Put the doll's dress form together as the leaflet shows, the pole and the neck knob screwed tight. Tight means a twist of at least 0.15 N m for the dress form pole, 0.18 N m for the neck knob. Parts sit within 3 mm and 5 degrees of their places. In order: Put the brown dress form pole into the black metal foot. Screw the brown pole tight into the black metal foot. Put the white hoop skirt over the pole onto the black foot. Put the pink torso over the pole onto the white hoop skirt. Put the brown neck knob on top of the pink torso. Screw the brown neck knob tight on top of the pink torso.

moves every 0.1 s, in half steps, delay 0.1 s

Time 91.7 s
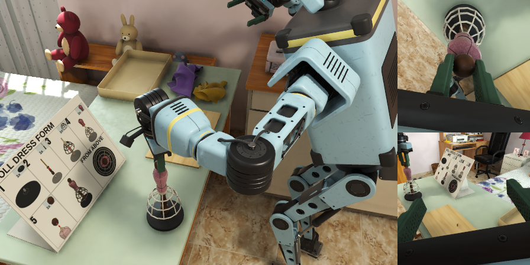C541 R536658607418507443443473578110e653677651 L471701450501600500473500596027e526643396

Re500498500 L500504500500610500500e500508500
L498504501500602500514
L498504501500576500513
hold
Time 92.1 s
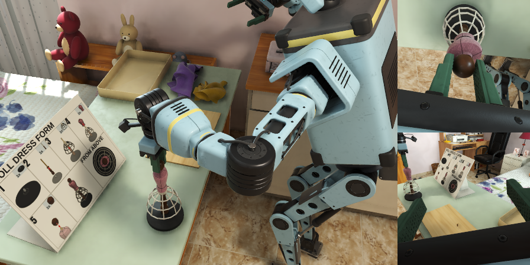C541 R536658607418507443443473578110e653677651 L471701450500600500549499587035e526644396

hold
L500500500500500500500
hold
hold
L500500500500454500500
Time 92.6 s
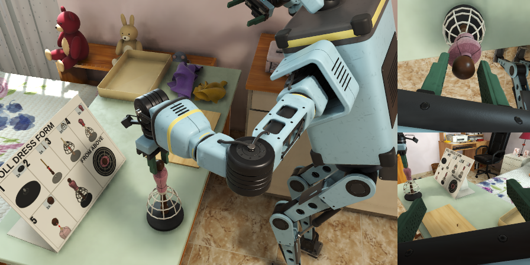C541 R536658607418507443443473578110e653677651 L471702450500600500559499581040e526644396

L500500500500408500500
L500498500500392500500
L500498500500392500500
L500500500500392500500
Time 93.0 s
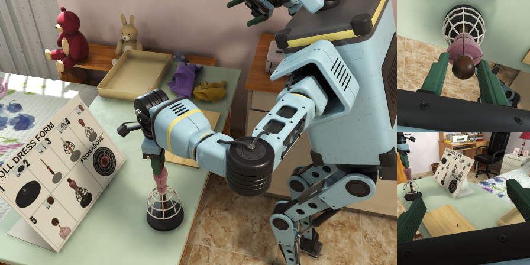C541 R536658607418507443443473578110e653677651 L471702450501600500508500600040e526644396

L500500500500390500500
L500500500500392500500
L502500499500392500500
L500498500500392500500
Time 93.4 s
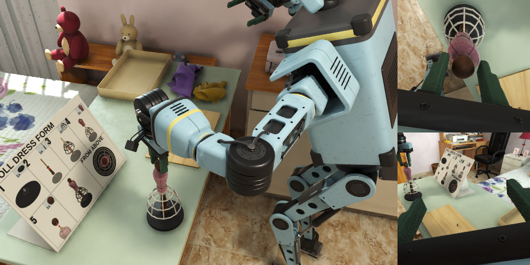C541 R536658607418507443443473578110e653677651 L471702450501600501432500573040e526644396

L500498500500392500500
L500500500500394500500
L500500500500392500500
L500500500500392500500
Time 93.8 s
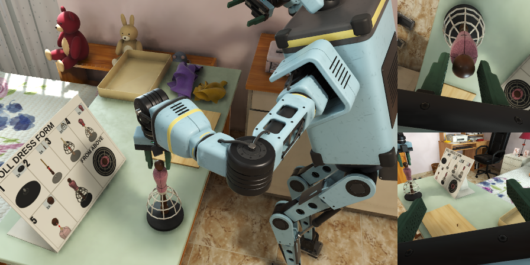C541 R536658607418507443443473578110e653677651 L471701450501600501400501499040e526644396

L500500500500392500500
L500500500500394500500
L500500500500394500500
L500500500502392499500
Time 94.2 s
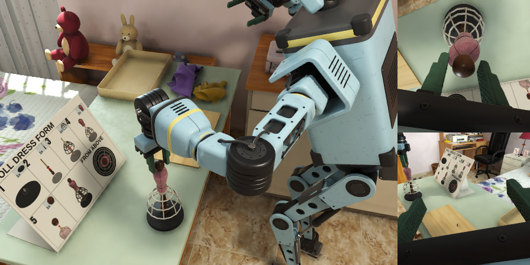C541 R536658607418507443443473578110e653677651 L471701450500600500433501426040e526644396

L500500500502390499500
L500498500500392500500
L500498500500392500500
L500500500500392500500
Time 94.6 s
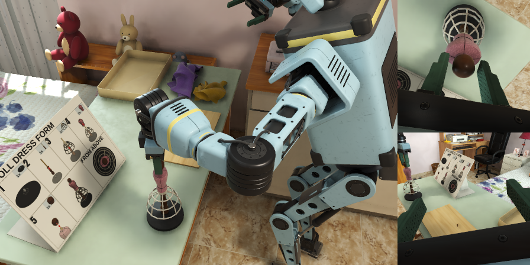C541 R536658607418507443443473578110e653677651 L471701450501600501509501400040e526644396

L500500500500390500500
L500500500500392500500
L500500500500394500500
L500500500500394500500
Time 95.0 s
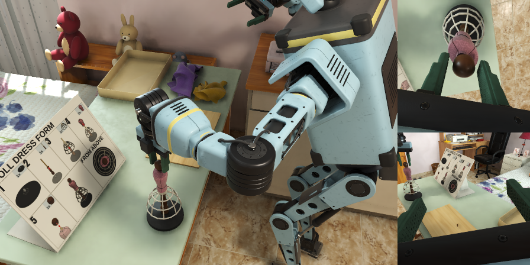C541 R536658607418507443443473578110e653677651 L471701450501600501580500440040e526644396

L500498500500392500500
L500498500500392500500
L500500500500400500500
L500500500500438500500
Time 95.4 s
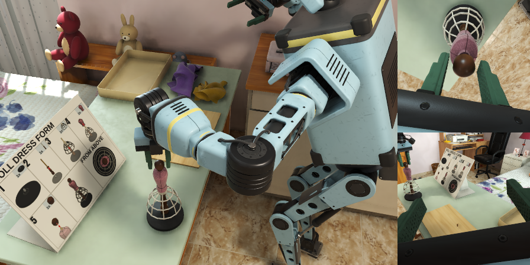C541 R536658607418507443443473578110e653677651 L471701450500600501599499517040e526644396

L500500500500478500500
hold
L500500500500500500494
hold
